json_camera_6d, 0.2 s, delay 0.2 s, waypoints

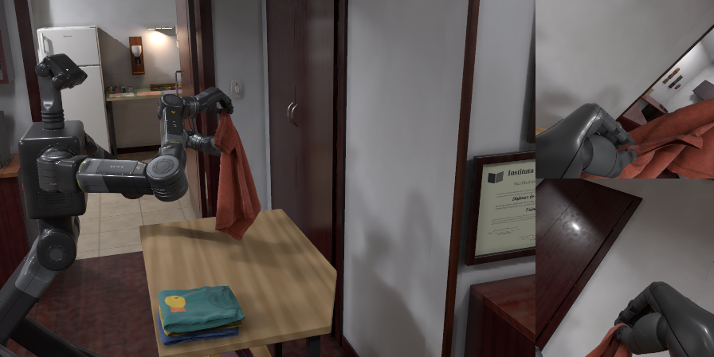R -141 -227 1850, 57 40 71, 48 -87 10, 0, tips 15 41 124, 21 52 126, 4 48 126, -12 46 122, -28 48 109. L -138 -91 1943, 34 43 -84, -94 12 -31, 0, tips 17 -39 124, 22 -52 126, 4 -47 123, -12 -47 122, -28 -49 110. Base. Camera 834, -3 -95 -30
{"right": {"position": [-0.141, -0.227, 1.850], "rotation": [-0.660, -0.287, 0.694, 0.484, -0.869, 0.101], "gripper": 0.000, "thumb": [0.015, 0.041, 0.124], "index": [0.021, 0.052, 0.126], "middle": [0.004, 0.048, 0.126], "ring": [-0.012, 0.046, 0.122], "little": [-0.028, 0.048, 0.109]}, "left": {"position": [-0.138, -0.091, 1.943], "rotation": [0.032, -0.893, -0.449, -0.941, 0.125, -0.314], "gripper": 0.000, "thumb": [0.017, -0.039, 0.124], "index": [0.022, -0.052, 0.126], "middle": [0.004, -0.047, 0.123], "ring": [-0.012, -0.047, 0.122], "little": [-0.028, -0.049, 0.110]}, "base": [0.000, 0.000, 0.000]}

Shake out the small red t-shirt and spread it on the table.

{"right": {"position": [-0.142, -0.227, 1.849], "rotation": [-0.657, -0.292, 0.695, 0.488, -0.867, 0.098], "gripper": 0.000, "thumb": [0.020, 0.080, 0.101], "index": [0.019, 0.028, 0.114], "middle": [0.005, 0.035, 0.119], "ring": [-0.012, 0.046, 0.122], "little": [-0.028, 0.048, 0.109]}, "left": {"position": [-0.139, -0.092, 1.944], "rotation": [0.034, -0.890, -0.455, -0.941, 0.125, -0.315], "gripper": 0.000, "thumb": [0.019, -0.069, 0.108], "index": [0.019, -0.032, 0.117], "middle": [0.005, -0.045, 0.121], "ring": [-0.013, -0.051, 0.122], "little": [-0.029, -0.053, 0.110]}, "base": [0.000, 0.000, 0.000]}
